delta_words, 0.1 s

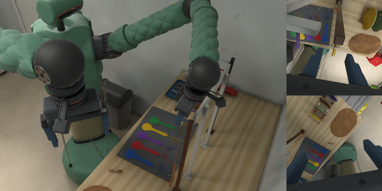R -149 449 345, 0 100 0, -95 0 -30, 110. L 131 590 532, -17 98 12, -55 0 -83, 44. Camera 1120, 0 68 73, 100 0 0

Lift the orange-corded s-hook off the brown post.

R right 0 tipaway 0 L right 6 down 16 near 3 tipaway 0
